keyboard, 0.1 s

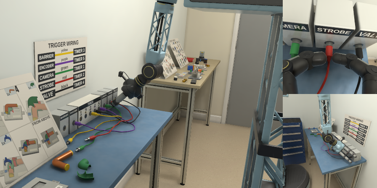R -107 449 1515, -63 70 33, 34 -13 93, 9, tips 0 -18 158, 30 127 155, 0 14 161, -30 127 155. Camera 1350, 2 25 97, 100 -6 0

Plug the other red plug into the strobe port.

> d2 r11 s5 q2 l1 z5 thumb 0 -3 1 middle 0 3 0
